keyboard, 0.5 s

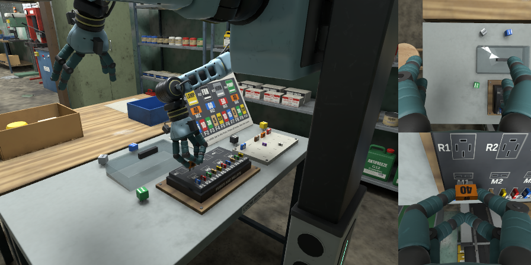R -13 380 689, 32 92 -22, 65 -4 76, 22, tips 19 -17 130, 19 22 131, -19 5 126, -19 -5 126. L -286 124 664, -34 89 30, 67 0 74, 112, tips 19 66 131, 19 -66 131, -19 -66 131, -19 66 131. Base. Camera 491, 0 38 92, 100 0 0

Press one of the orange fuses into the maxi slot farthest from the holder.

R> f4 x15 index 0 -1 -1
